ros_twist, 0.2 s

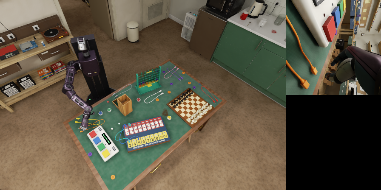R 675 -195 66, 5 -69 -72, 100 6 0, 12, tips 13 22 104, 13 57 105, 5 37 62, -8 34 55, -18 33 50. Base. Camera 1446 153 1472, -56 18 -81, 30 95 0

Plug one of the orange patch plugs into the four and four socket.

twist: {linear: {x: -0.009, y: -0.041, z: -0.116}, angular: {x: 0.00, y: 0.00, z: 0.09}}
gripper: {position: 0.012}
thumb: {thumb_x: 0.000, thumb_y: 0.000, thumb_z: 0.000}
index: {index_x: 0.000, index_y: 0.000, index_z: 0.000}
middle: {middle_x: 0.000, middle_y: 0.000, middle_z: 0.000}
ring: {ring_x: 0.000, ring_y: 0.000, ring_z: 0.000}
little: {little_x: 0.000, little_y: 0.000, little_z: 0.000}
cmd_vel: {linear: {x: 0.000, y: 0.000}, angular: {z: 0.00}}
